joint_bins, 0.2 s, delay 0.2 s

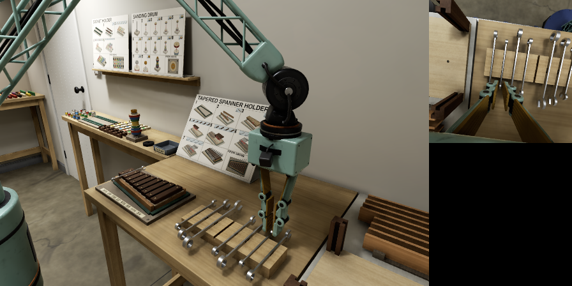R joints 53 42 93 -1 45 -53, 529 -666 59, -1 0 -100, 0 100 0, 15. Torso joints 86. Base. Camera 12 -930 481, 70 62 -34, 66 -75 -1

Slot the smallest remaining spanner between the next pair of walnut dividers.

128 128 128 128 128 128 22 128 128 128 128
